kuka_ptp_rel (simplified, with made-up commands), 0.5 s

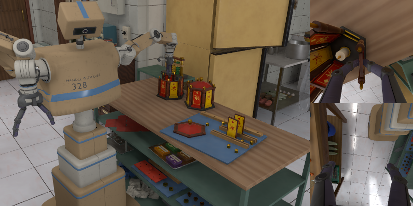R joints -9 138 21 128 -59 38 63, 289 -372 243, 0 0 -100, 0 100 0, 126, tips 0 -74 146, 0 74 147. L joints 51 115 -111 41 -56 56 -3, -106 775 121, 2 -2 -100, -85 53 -3, 2, tips 0 10 145, 0 -9 146. Torso joints 430. Base. Camera 1385 -756 790, -67 63 -38, 68 73 1

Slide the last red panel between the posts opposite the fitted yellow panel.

R: PTP_REL {A1 -0.01, A2 0.06, A3 0.09, A4 0.03, A5 0.02, A6 0.04, A7 0.10}
L: PTP_REL {A1 0.44, A2 -0.27, A3 -0.43, A4 -0.15, A5 0.23, A6 -0.11, A7 0.20}
L: GRIP(11.5)
L: SET_thumb({thumb_x 0.0, thumb_y 18.5, thumb_z 6.3})
L: SET_index({index_x 0.0, index_y -26.4, index_z 10.6})
